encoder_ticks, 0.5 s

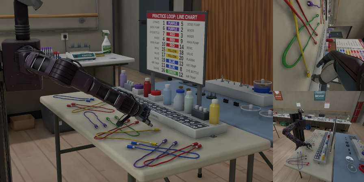R joints 92 69 -124 86 5 25 19, 555 -310 42, 73 2 -68, 8 99 12, 13, tips 12 21 105, 13 57 105, 5 37 62, -8 34 56, -18 33 50. Torso joints 533. Base. Camera 129 -1753 526, 24 94 -22, 97 -25 0
3100,2832,634,3023,2101,2329,2268,13,12,21,105,13,57,105,5,37,62,-8,34,56,-18,33,50,533,0,0,2048

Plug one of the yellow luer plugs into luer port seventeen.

3020,2768,685,2916,2144,2367,2230,14,13,21,105,13,58,105,5,37,62,-8,34,56,-18,33,51,533,0,0,2048
